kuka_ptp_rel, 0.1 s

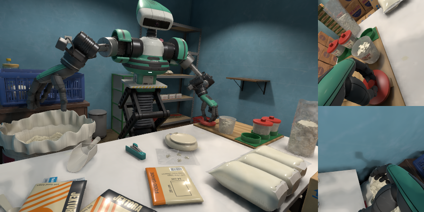R joints 82 52 -69 52 41 -101 119, 554 -589 932, 15 -9 -98, -53 -85 -1, 85, tips 15 -3 124, 21 97 126, 4 97 126, -13 98 122, -27 94 107. L joints 34 45 -52 119 13 -88 76, 463 173 795, -1 -1 -100, -93 -36 1, 14, tips 16 -36 122, 23 -63 124, 6 -65 124, -10 -40 58, -21 -40 53. Torso joints 246. Base. Camera 1207 -572 1083, -85 49 -22, 48 87 7

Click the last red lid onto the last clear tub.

R: PTP_REL {A1 -0.01, A2 0.03, A3 0.01, A4 0.07, A5 0.01, A6 -0.02, A7 0.02}
R: GRIP(85.0)
L: PTP_REL {A1 0.94, A2 0.18, A3 1.20, A4 1.60, A5 1.48, A6 -2.16, A7 -0.73}
L: GRIP(0.5)
L: SET_thumb({thumb_x -0.5, thumb_y 2.4, thumb_z 1.0})
L: SET_index({index_x 0.6, index_y -1.2, index_z 0.5})
L: SET_middle({middle_x 0.1, middle_y -1.4, middle_z 0.6})
